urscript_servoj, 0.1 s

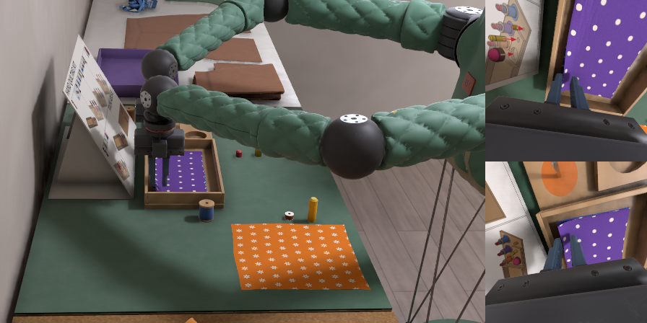R joints 92 39 -100 87 91 -81 -36, 887 -221 45, 0 0 -100, -99 11 0, 16. L joints 88 17 -94 75 -91 85 -39, 909 -32 45, 0 0 -100, -99 11 0, 16. Torso joints 573. Camera 1134 1622 891, -22 -88 -43, -97 22 6
servoj([1.6129, 0.6862, -1.7446, 1.5190, 1.5956, -1.4201, -0.6280]) # right
rq_move(218) # right
servoj([1.5426, 0.3040, -1.6395, 1.3069, -1.5910, 1.4810, -0.6805]) # left
rq_move(218) # left
set_torso([0.573])

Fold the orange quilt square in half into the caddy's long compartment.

servoj([1.6488, 0.6891, -1.7393, 1.5271, 1.6209, -1.4491, -0.6265]) # right
servoj([1.5702, 0.3092, -1.6229, 1.3158, -1.5681, 1.5114, -0.6791]) # left
set_torso([0.566])
